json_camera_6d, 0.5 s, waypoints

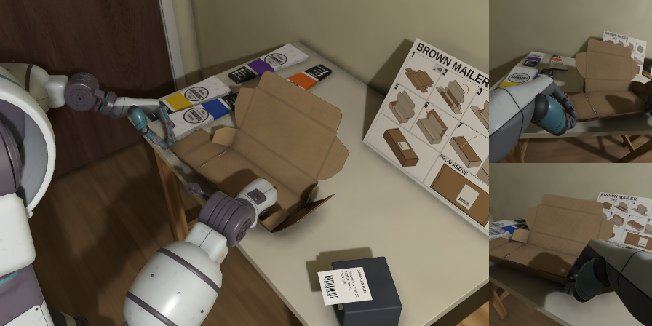R 12 113 1262, -11 40 91, 74 -58 34, 0, tips 20 45 153, 27 62 154, 6 65 153. L -214 -56 1448, 51 86 10, -74 49 -46, 0, tips 20 -52 152, 31 -66 154, 5 -64 154. Base. Camera 1762, -7 -74 -67
{"right": {"position": [0.012, 0.113, 1.262], "rotation": [-0.665, -0.709, 0.234, 0.739, -0.580, 0.343], "gripper": 0.000, "thumb": [0.020, 0.045, 0.153], "index": [0.027, 0.062, 0.154], "middle": [0.006, 0.065, 0.153]}, "left": {"position": [-0.214, -0.056, 1.448], "rotation": [0.446, -0.156, -0.881, -0.738, 0.492, -0.461], "gripper": 0.000, "thumb": [0.020, -0.052, 0.152], "index": [0.031, -0.066, 0.154], "middle": [0.005, -0.064, 0.154]}, "base": [0.000, 0.000, 0.000]}

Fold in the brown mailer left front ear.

{"right": {"position": [0.012, 0.116, 1.266], "rotation": [-0.665, -0.709, 0.236, 0.739, -0.576, 0.351], "gripper": 0.000, "thumb": [0.025, 0.070, 0.143], "index": [0.029, 0.044, 0.145], "middle": [0.006, 0.066, 0.154]}, "left": {"position": [-0.194, -0.018, 1.419], "rotation": [0.446, -0.157, -0.881, -0.741, 0.487, -0.462], "gripper": 0.000, "thumb": [0.023, -0.068, 0.146], "index": [0.030, -0.055, 0.150], "middle": [0.006, -0.058, 0.152]}, "base": [0.000, 0.000, 0.000]}
